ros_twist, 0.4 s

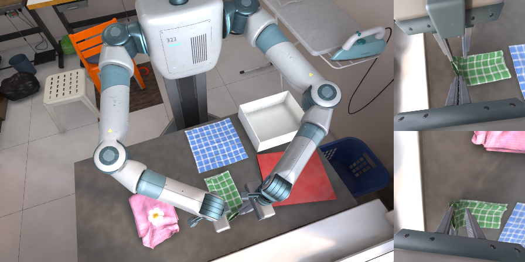R 674 -37 69, -6 19 -98, -100 -3 5, 35. L 679 44 76, -4 -33 -94, -100 -2 5, 2. Base. Camera 865 -131 1048, -53 9 -85, 27 96 -7

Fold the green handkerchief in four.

right_twist: {linear: {x: 0.012, y: -0.001, z: 0.000}, angular: {x: 0.00, y: 0.00, z: 0.00}}
right_gripper: {position: 0.072}
left_twist: {linear: {x: 0.000, y: 0.000, z: 0.000}, angular: {x: 0.00, y: 0.00, z: 0.00}}
left_gripper: {position: 0.001}
cmd_vel: {linear: {x: 0.000, y: 0.000}, angular: {z: 0.000}}
